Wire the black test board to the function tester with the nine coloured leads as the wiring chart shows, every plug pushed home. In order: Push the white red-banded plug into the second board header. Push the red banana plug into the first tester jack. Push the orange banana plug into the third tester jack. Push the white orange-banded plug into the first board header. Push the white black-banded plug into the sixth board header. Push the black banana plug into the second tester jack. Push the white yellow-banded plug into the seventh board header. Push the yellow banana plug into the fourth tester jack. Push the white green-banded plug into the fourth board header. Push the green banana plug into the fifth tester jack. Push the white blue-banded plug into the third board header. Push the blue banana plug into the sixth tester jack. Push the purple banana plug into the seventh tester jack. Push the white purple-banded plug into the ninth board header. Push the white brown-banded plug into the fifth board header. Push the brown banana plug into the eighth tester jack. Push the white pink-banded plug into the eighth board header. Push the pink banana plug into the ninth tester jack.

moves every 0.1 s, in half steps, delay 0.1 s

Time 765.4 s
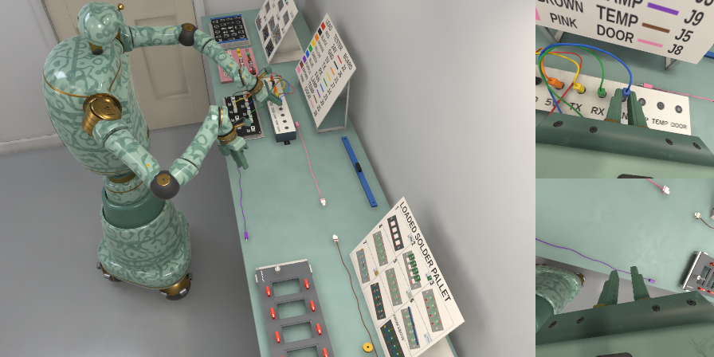C547 R464820569531594487567469433022e408785516 L497839679567573513518500402011e405772712

L498510499
L498510499
L499510502
L500510500e502500494
L500512500
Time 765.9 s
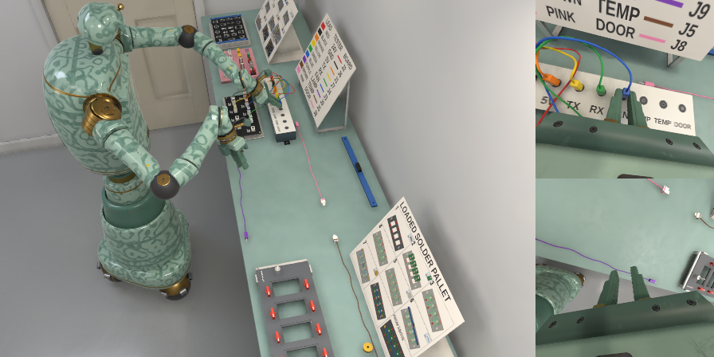C547 R464820569531594487567469433022e408785516 L497842679567573513519500402011e405773711

L500514500
L500514500
L500514500
L500518500
L500520500
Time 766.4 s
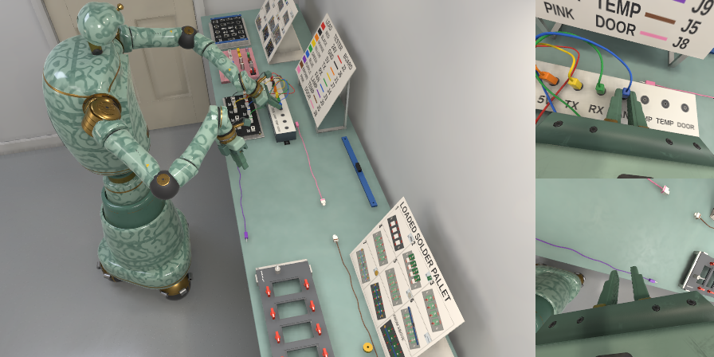C547 R464820569531594487567469433022e408785516 L497844679568572513519500402011e405774710

L500524500
L500524500
L500522500
R502500501
hold
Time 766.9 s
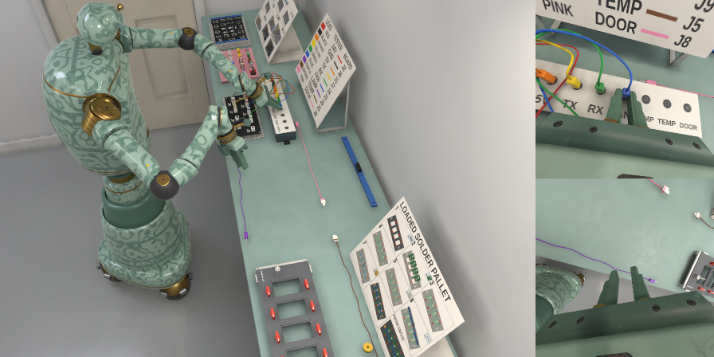C547 R464820569531594487567469433022e408785516 L497845679568572513519500402011e405775710

hold
L500508500
L500502500499500504515
L500500500
hold
hold
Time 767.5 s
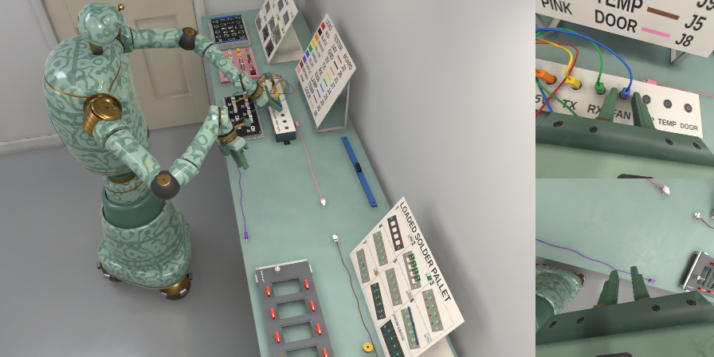C547 R464820569531594487567469433022e408785516 L497846679567573513519500402026e405775710

L496496499
L489484498
L480464496
L474440496
L471422496e494446534
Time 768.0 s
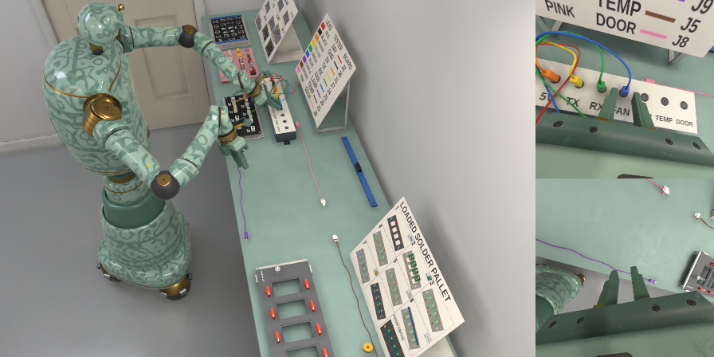C547 R464820569531594487567469433022e408785516 L495842678567573513519500402026e405772712

L465410507503504503500e487432542
L453412520506508508500
L432440541513514519500
L413472560517520529500
L404492573521524531500
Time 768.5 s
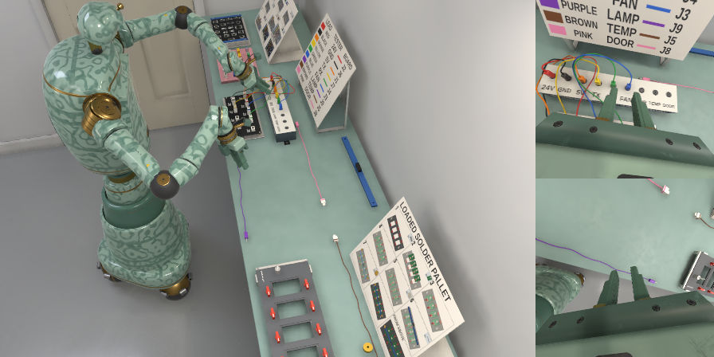C547 R464820569531594487567469433022e408784516 L483822682563576512513505401026e400757725

L403496575521526531500
L403498575519526533500
L402498576521526534500e444472555
L403498575521526534500e444474549
L404498576521524531500e442480545
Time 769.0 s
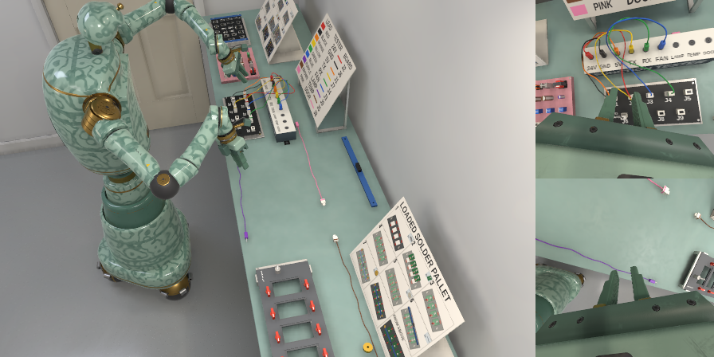C547 R464820569531594488567469433022e408785516 L459821701544588515486523404026e385749742

L414496568517522529500e446486538
L425498559516518527500e451488532
L445498542511514521500
L466500526508508512500
L484502512505504507500
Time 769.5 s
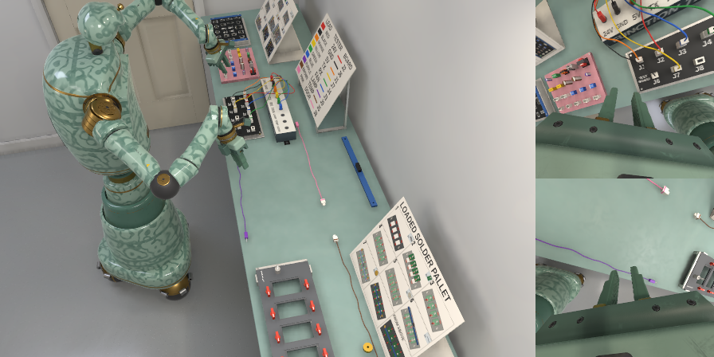C547 R464820569531594487567469433022e408785516 L439820717527594521462530412026e372746752

L493500505
hold
hold
hold
B499496500
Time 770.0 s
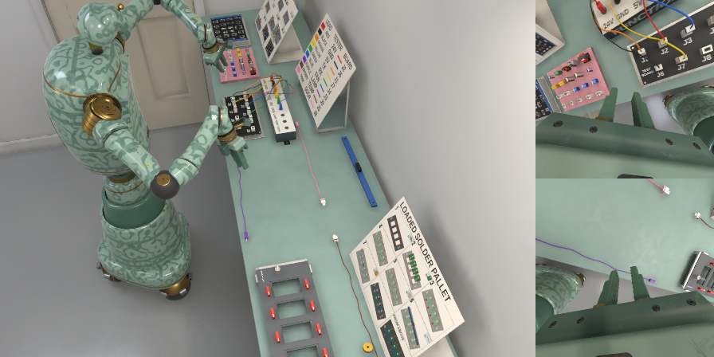C547 R464820569531594487567469433022e408785516 L437820719525594522460531414026e371746753

B497489499
B494480498
B492472497
B490465497
B489458496
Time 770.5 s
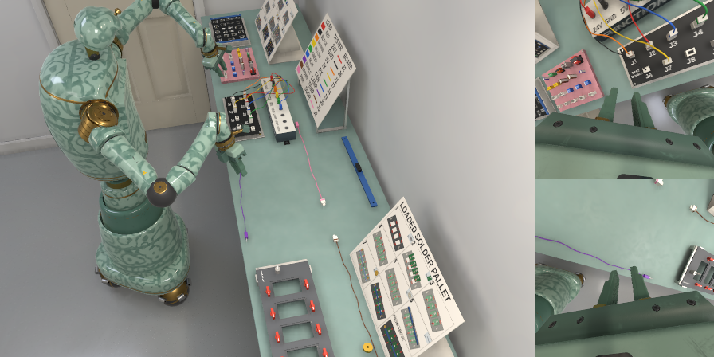C547 R463820558531594487567469433022e407785508 L436820708525594522459531414026e371746745

B488454496
B487451496
B486449496
B486449495
B486451495
